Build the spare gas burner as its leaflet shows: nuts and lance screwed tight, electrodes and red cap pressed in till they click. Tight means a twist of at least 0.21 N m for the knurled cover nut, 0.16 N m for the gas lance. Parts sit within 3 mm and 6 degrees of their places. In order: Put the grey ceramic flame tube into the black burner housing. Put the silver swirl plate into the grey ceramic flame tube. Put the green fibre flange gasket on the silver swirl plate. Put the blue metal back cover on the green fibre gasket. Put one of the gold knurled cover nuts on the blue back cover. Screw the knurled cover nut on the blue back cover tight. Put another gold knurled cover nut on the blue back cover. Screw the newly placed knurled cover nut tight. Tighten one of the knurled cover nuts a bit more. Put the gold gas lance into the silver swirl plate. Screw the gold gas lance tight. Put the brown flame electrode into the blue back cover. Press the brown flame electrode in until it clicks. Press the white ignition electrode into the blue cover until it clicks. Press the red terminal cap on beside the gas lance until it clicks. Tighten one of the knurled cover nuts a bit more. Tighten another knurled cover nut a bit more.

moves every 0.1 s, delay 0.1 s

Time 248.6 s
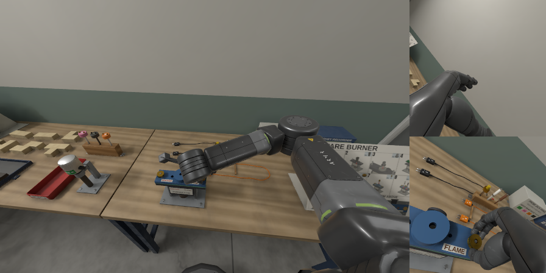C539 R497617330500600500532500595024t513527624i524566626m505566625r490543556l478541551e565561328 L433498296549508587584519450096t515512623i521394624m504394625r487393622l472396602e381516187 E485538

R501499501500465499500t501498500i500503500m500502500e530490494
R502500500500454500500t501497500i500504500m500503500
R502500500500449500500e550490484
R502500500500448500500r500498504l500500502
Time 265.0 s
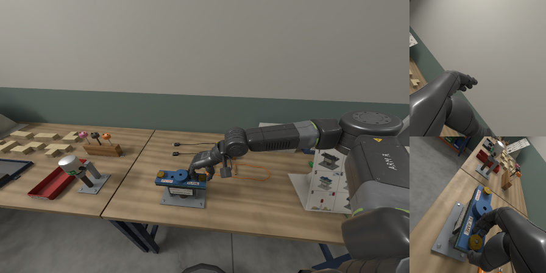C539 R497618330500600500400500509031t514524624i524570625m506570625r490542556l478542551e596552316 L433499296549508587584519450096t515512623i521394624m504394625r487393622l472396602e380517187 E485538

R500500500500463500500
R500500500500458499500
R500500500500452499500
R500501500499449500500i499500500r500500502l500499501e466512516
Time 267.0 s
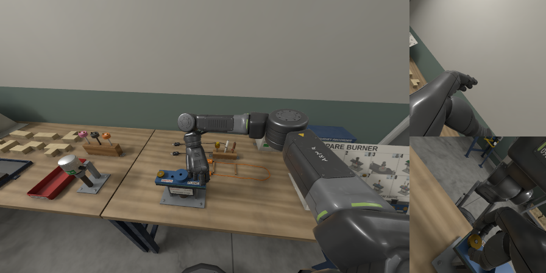C539 R497617330501600500513500401020t514529624i524564625m506563624r491540562l479540555e560558328 L433498296549508587584519450096t515512623i521394624m504394625r487393622l472396602e381516186 E485538

R501500500500552501500t504525491i498486496m500489496r500500497l500500498
R501500500500554500500t505527490i498486495m500489495l500500498
R501500500500555500500t506530489i497485495m500487495r499501497e549497486
R501500500501554500500t507531487i496484494m500486493l500501498
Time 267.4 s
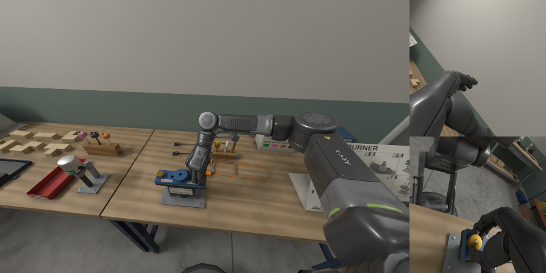C539 R497617330501600500441500420019t513529624i525563625m506564624r491540559l479539553e578558324 L433498296549508587584519450096t515512623i521394624m504394625r487393622l472396602e380516186 E485538

R501500500501555501500e542488482
R501500501500553501500r500501499e534481483
R501500501500547501500
R500500501500538500500t509531487r500501499l500501499e512477491
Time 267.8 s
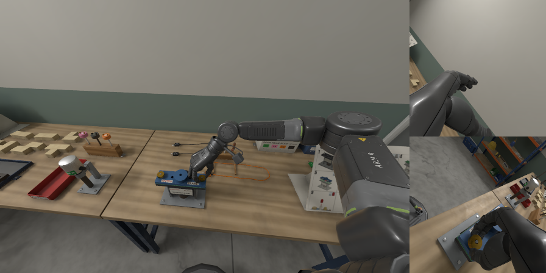C539 R497618330500600500402500481019t511530623i524563625m507564624r490541557l479540552e592552318 L433499296549508587584519450096t515512623i521394624m504394625r487393622l472396602e380517187 E485538

R500500501500533500500
R500500501500532500500t512530488r500501499
R500500501500531500500
R500500502500525500500
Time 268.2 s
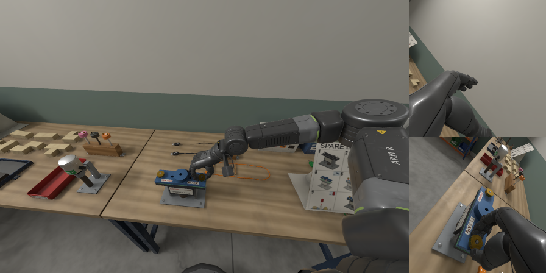C539 R497617330500600500403500526019t510530623i524562625m507565625r490542556l478541551e594544316 L433498296549508587584519450096t515512623i521394624m504394625r487393622l472396602e380516187 E485538

Rt514529488i498485495r499501499
hold
R501500502t516529488i497486495
hold
R501500501500503500500t516527489i496487495m498485494
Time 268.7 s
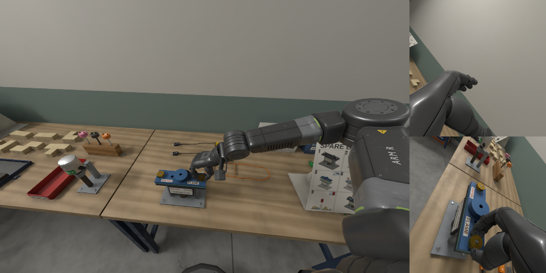C539 R497617330500600500407500536019t510530623i525562625m508565625r489543556l478541551e594545316 L433498296549508587584519450096t515512623i521394624m504394625r487393622l472396602e380516187 E485538

R501500501500507500500t517527489
R501500501500511500500m498485494
R501500501500514500500
R501500502500514499500t504526489i497486495m499484493
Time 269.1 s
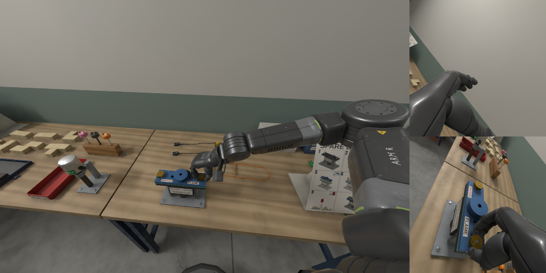C539 R497617330500600500411500545016t524532623i524562625m506565625r489543556l478541551e594546317 L433498296549508587584519450096t515512623i521394624m504394625r487393622l472396602e381516187 E485538

R502500503500512499500t495519492i497485494m499483492
R504500502500508500500t490513495i498486495m499485494
Rt490508497
R506499502t490507498i499490497m500488496
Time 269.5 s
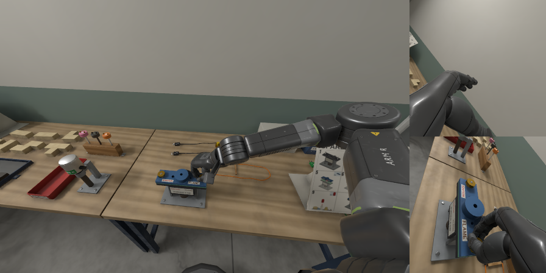C539 R497618330500600500417500556000t529549617i522557623m505561624r489543556l478541551e594547318 L434498296549508587585519450096t515512623i521394624m504394625r487393622l472396602e382516186 E485538

Rt489503499i499492497m501489496
R506499502500501499500t489499501i499495498m501492497
Rt488495503i499497499m500494498
Rt488492504i499498500m500495498
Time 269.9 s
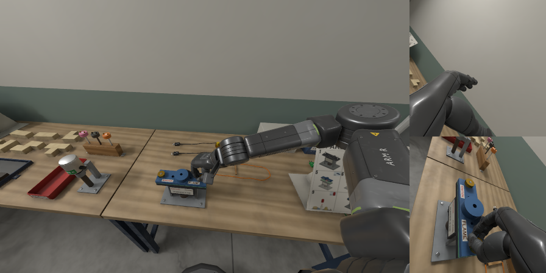C539 R497617330499600500418500557000t529549618i523556624m506562625r489543556l478541551e594547318 L434498296549508587584519450096t515512623i521394624m504394625r487393622l472396602e382516187 E485538

R502500500500500500500t488491504i500499500
Rm500495498
Rt489495503i500496499m500493498
R504501502
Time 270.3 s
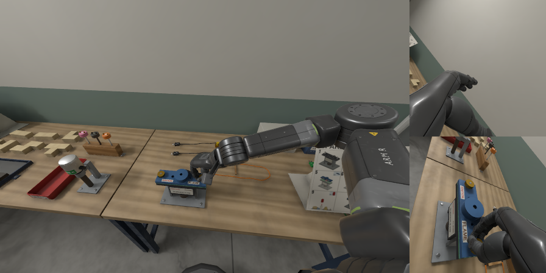C539 R496617329499600500418499557000t526546620i523557624m506562625r489543556l478541551e593548318 L434498296549508587584519450096t515512623i521394624m504394625r487393622l472396602e381516187 E485538

hold
R501500501500500500500
hold
hold
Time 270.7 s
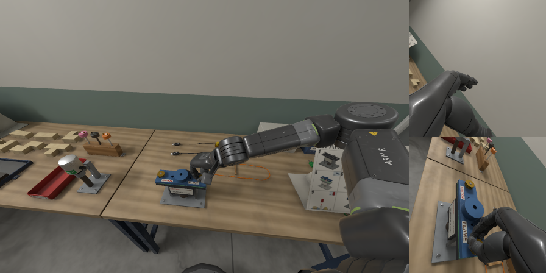C539 R495617329499600500418499558000t525544621i523556625m507561626r489543556l478541551e593548318 L434498296549508587584519450096t515512623i521394624m504394625r487393622l472396602e381516187 E485538

Rt491499500i499496499m499493498
R501500501500500500500
hold
Rt492500500
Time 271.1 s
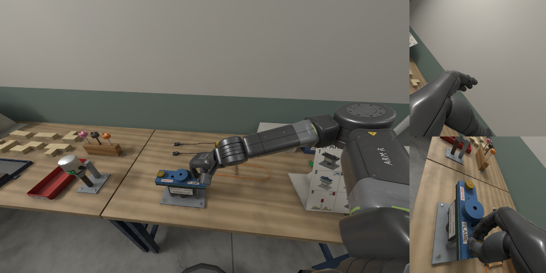C539 R495617329498600500418499558000t524543621i523554625m506560626r489543556l478541551e592548318 L433498296549508587584519450096t515512623i521394624m504394625r487393622l472396602e381516187 E485538

Rm500494497
Rt493501500
R506501502500491498500t493498501i500500499m500496498r500500501l500500501
R510502504500479498500t492496502i500502500m500498499r500499504l500499503
R511502505500472498500t492491503i501505501m501500500r501498508l501498507
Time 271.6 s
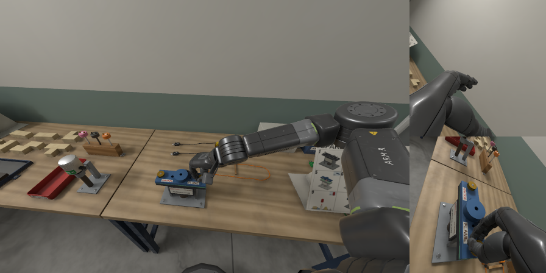C539 R495617329500600500414500550000t525543621i523555624m506561626r490543556l478541551e592547318 L433498296549508587584519450096t515512623i521394624m504394625r487393622l472396602e381516187 E485538

R509502505500471499500t491489504i501505501r500499505l501498505
R506502506501479500500t489487504
R505502507501490501500t487485504m499496498r500500502l500500502
Rt486486503
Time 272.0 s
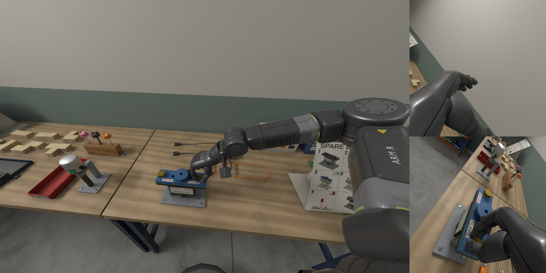C539 R497617329500600500402500518014t524534625i524561625m507565627r490541562l478539557e595545317 L434498296549508587584519450096t515512623i521394624m504394625r487393622l472396602e381516187 E485538

Rt485492500m499494497r500500502
Rt488499499m499492497r500500502l501500502
R502501503500502499500t493502498m499492497
R502501501500507499500t497504498i499497499m499492497
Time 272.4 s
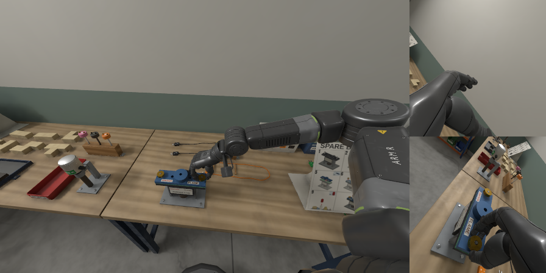C539 R497617330500600500402500518023t508525625i525562626m506564626r490541565l479539559e594545316 L433498296549508587584519450096t515512623i521394624m504394625r487393622l472396602e381516187 E485538

R502501500500512500500t506509499i499496499m500497499r500499501
R502501500500517500500t509513498i498495498m500496498r500499498l500500498e500497500
R502500501500518500500t509519496i498492498m500493497r500500497
R501500500500515500500t508523494i498489497m500490496l501500497
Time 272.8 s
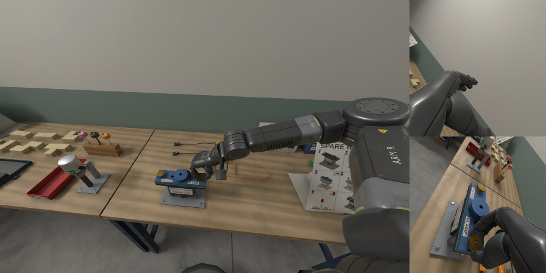C539 R497617330500600500407500536020t508529624i524563626m506563626r490540565l479539559e594544316 L433498296549508587584519450096t515512623i521394624m504394625r487393622l472396602e380516187 E485538

R501500500500510500500t507521494r500500497l501500497
Rt507519495i498490497r500500497
Rt508516496i497491497m499492497l500500498
Rt508514497i498492498m499493498r500500497l500500498
